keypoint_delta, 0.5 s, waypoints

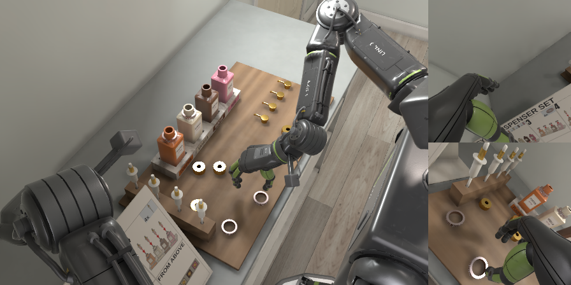R 91 853 546, 0 100 -1, -98 0 22, 54, tips 15 12 125, 24 81 125, 6 81 125, -10 40 66, -21 39 59. L -216 509 243, 0 100 0, 86 0 -51, 96, tips 15 12 123, 21 -106 124, 4 -106 125, -13 -107 122, -28 -104 102. Base. Camera 920, -1 78 63, 100 1 0

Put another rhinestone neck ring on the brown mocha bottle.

R524518487496500501505501499t500500500m500500500r500500499l501500500 L500500500t500500500 B500500500
